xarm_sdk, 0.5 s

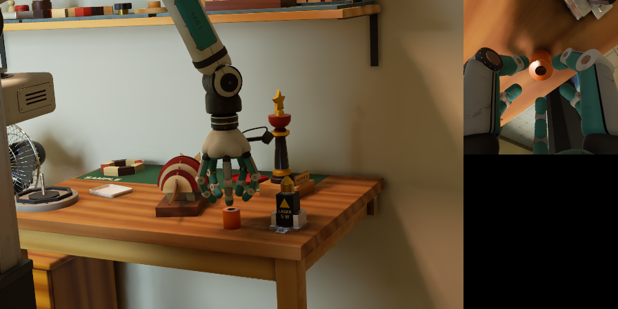R 391 -383 76, 0 0 -100, -94 33 0, 58, tips 0 -37 146, 35 -12 146, 22 30 147, -21 30 146, -35 -11 147. Base. Camera -1181 -877 510, 94 29 -20, 28 -96 -6
arm.set_servo_cartesian([390.6, -382.5, 75.6, -179.9, 0.0, -109.1])
arm.set_gripper_position(310)
arm.move_thumb(0.0, -37.4, 146.4)
arm.move_index(35.1, -11.9, 146.2)
arm.move_middle(21.5, 29.5, 146.5)
arm.move_ring(-21.4, 29.8, 146.2)
arm.move_little(-35.1, -10.9, 146.8)
base.move(0.0, 0.0, 0.0)

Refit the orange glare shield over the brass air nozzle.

arm.set_servo_cartesian([392.1, -384.1, 60.9, -179.8, 0.0, -109.1])
arm.set_gripper_position(302)
arm.move_thumb(0.0, -35.8, 145.8)
arm.move_index(33.2, -10.9, 145.7)
arm.move_middle(20.1, 27.2, 145.6)
arm.move_ring(-20.0, 27.8, 145.7)
arm.move_little(-31.6, -10.4, 145.8)
base.move(0.0, 0.1, 0.0)
